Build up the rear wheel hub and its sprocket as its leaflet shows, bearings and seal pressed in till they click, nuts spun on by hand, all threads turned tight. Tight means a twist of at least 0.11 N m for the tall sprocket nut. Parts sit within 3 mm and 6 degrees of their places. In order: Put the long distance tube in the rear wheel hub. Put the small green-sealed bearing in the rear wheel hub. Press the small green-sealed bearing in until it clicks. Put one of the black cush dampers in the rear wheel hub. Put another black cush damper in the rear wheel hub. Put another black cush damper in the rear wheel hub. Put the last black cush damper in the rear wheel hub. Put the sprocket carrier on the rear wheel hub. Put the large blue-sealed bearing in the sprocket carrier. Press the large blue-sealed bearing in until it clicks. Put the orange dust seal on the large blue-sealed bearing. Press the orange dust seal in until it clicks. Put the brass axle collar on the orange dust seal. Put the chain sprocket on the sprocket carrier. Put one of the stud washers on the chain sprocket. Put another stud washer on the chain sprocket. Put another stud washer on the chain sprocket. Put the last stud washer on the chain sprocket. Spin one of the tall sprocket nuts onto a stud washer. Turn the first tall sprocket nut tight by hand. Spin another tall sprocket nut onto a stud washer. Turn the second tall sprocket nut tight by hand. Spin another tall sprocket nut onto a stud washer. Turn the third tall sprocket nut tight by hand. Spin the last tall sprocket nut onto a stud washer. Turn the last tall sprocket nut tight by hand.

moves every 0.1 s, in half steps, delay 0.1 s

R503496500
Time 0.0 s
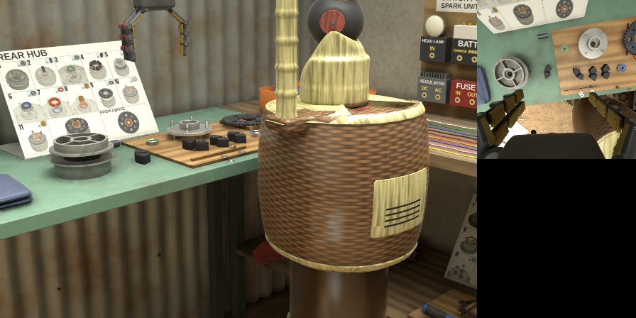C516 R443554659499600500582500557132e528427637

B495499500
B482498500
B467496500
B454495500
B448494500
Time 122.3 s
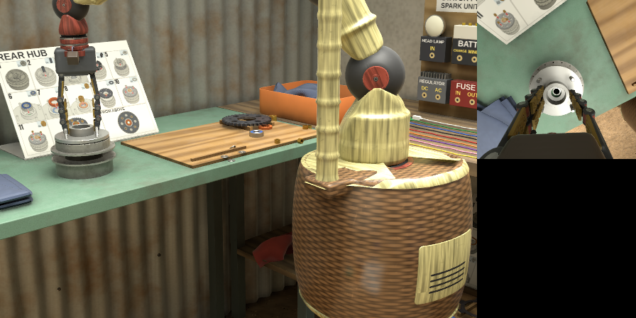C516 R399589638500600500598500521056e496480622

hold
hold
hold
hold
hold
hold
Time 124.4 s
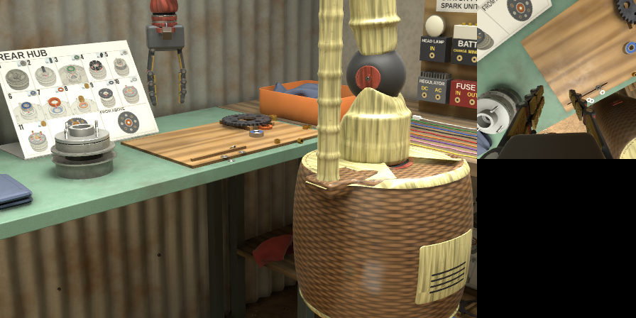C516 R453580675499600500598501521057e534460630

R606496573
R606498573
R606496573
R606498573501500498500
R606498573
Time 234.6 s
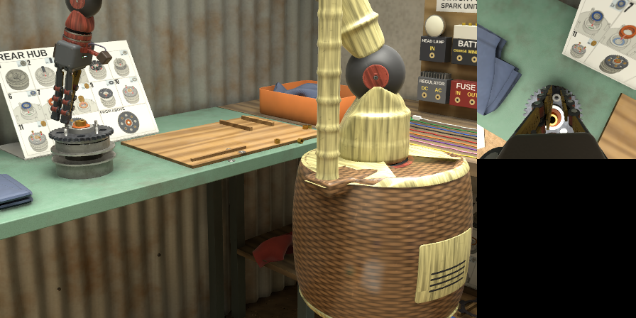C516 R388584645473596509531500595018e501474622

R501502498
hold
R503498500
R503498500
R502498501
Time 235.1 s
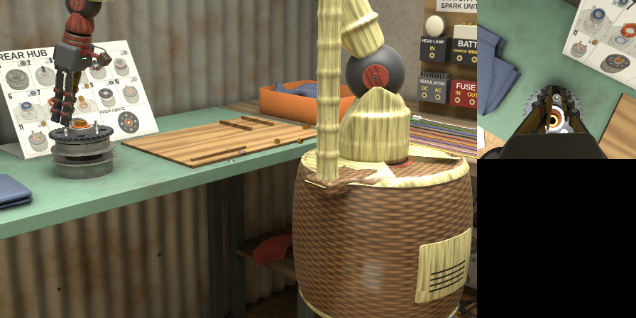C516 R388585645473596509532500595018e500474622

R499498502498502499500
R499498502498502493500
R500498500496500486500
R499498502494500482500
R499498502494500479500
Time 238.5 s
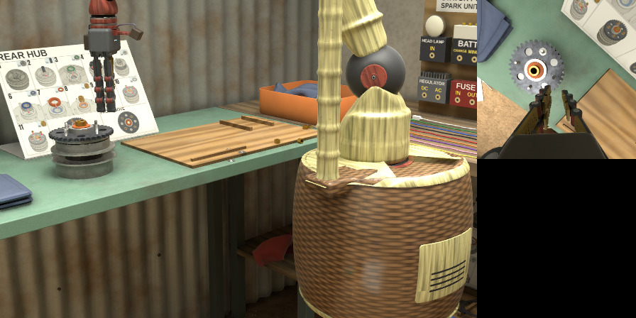C516 R420579650499600498507502600024e515464625

R624496517497466497500
R624496517497464497500
R624496517497464497500
R622496516498464496500
R621496517498464496500
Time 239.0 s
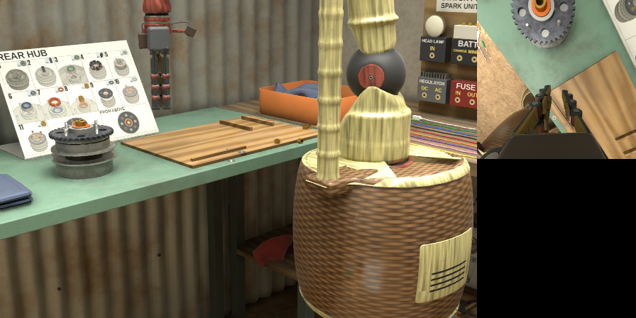C516 R451579654500600496476504597024e537456623

R621496517497464497500
R622502519497466497500
R620512519498466496500
R607540516500468497500
R588568513500470497500
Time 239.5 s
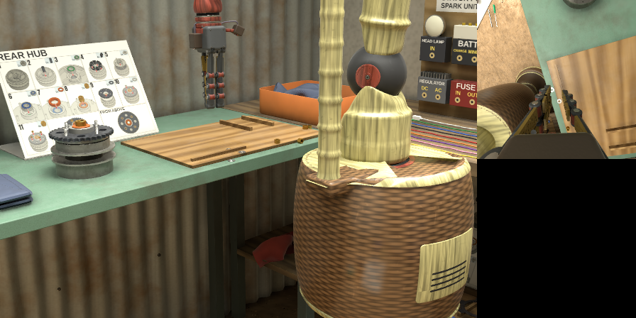C516 R482581658502600494447506585024e554452619

R563590508498472496500
R539596506500474497500
R522588502500482497500
R511568499501490498500
R506534499
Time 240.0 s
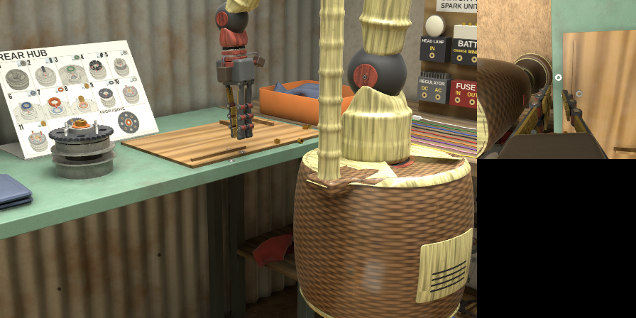C516 R493602660505600493431508572024e547456625

R503510500502498501500
R503496500
R503496500
R502498501
R502506501
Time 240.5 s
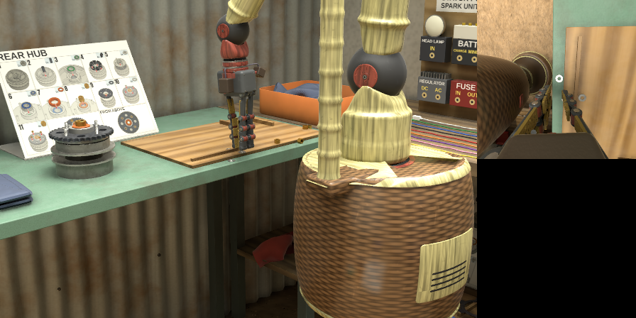C516 R494607660505600494430508571024e544457627

R502512501
R500516500
R501514498
R503510500
R504506498
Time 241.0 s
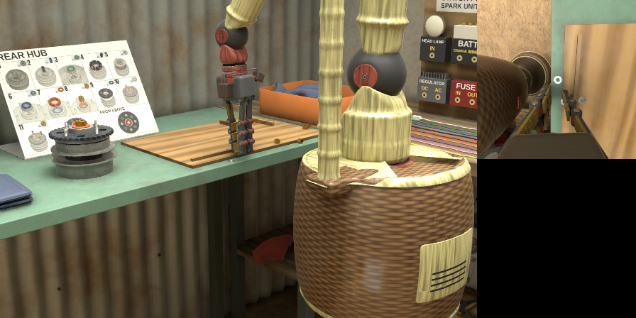C516 R493611660505600494430508571024e542459629

R503502500
hold
hold
R506498502
R511498506
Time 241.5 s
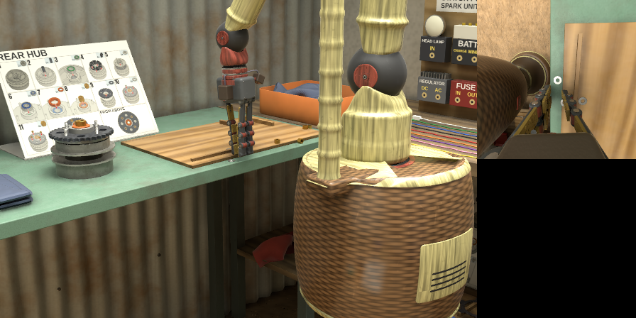C516 R494612661505600494430508571024e542459629

R514498509
R517498511
R518498515
R522498518
R523498522
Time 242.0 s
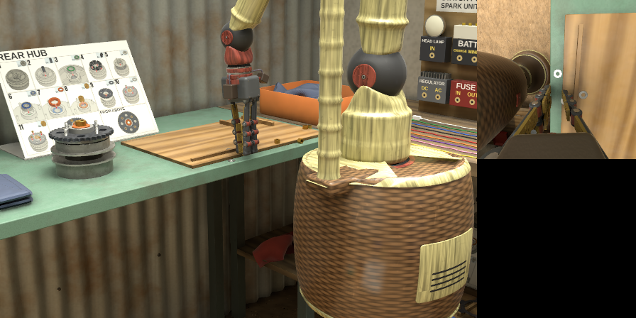C516 R497612664505600494430508571024e543459630

R525498523
R525498523
R522498518
R517498514
R514498512501498498500
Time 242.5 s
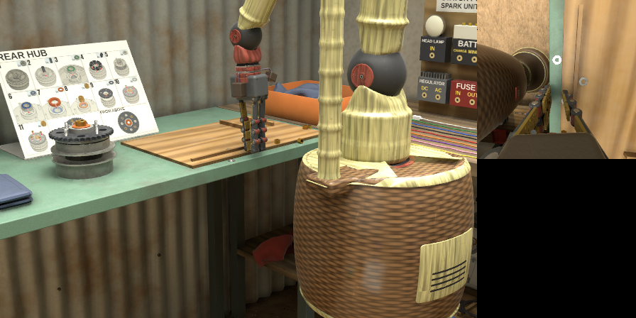C516 R502612669505600494430508571024e545459631

hold
R504498501
hold
hold
R501494498
R501490498
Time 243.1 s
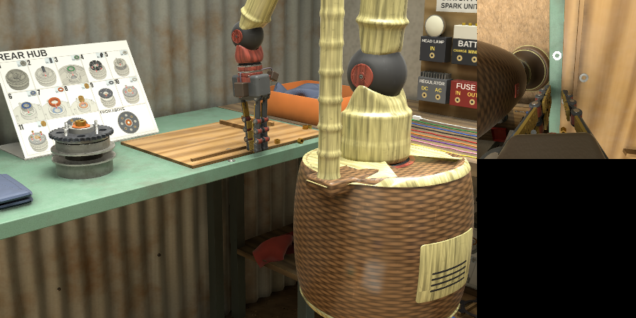C516 R503612670506600494429508570024e545459632

R501482506505502507500
R501478511511504512500
R503482513519506518500
R502492510522508521500
R501500514520508519500
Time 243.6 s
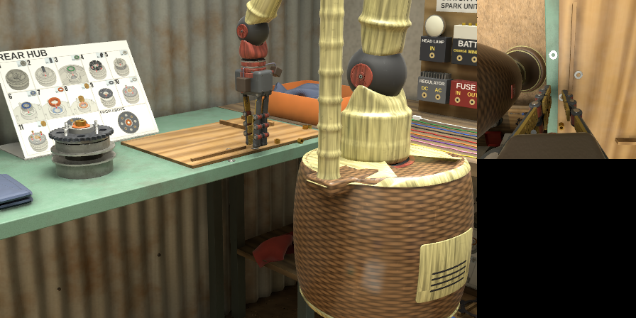C516 R503608672496600504431495572024e553456625

R500504518516504516500
R501504514
R503500505503500503500
hold
hold
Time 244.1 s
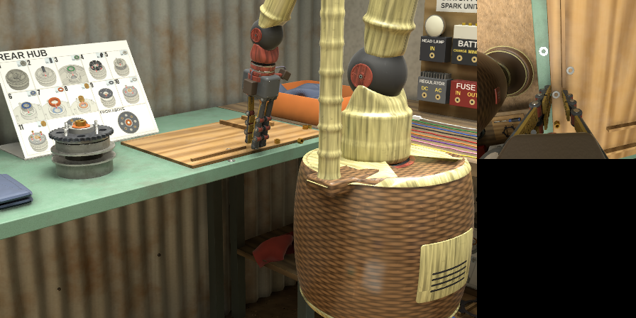C516 R503609675488598513434482573024e555457623

hold
hold
R501504498500502500506
R503510497
R503514497
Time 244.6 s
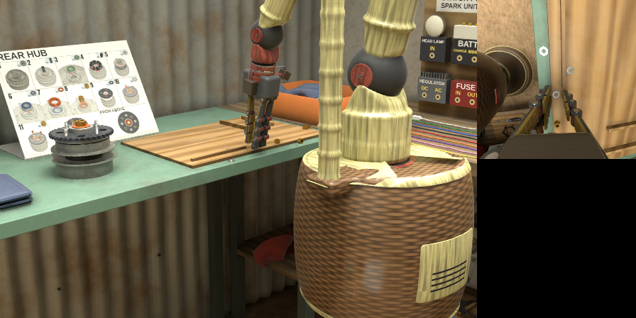C516 R503610675488598513435482574024e554457624

R503512497
R504508498
R503504500
hold
hold
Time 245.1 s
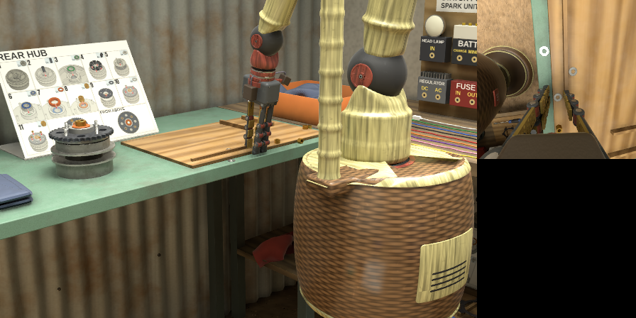C516 R503613674488598513435482574030e553458625

R505500497
R507498495
R508498494
R508498494
R507498495
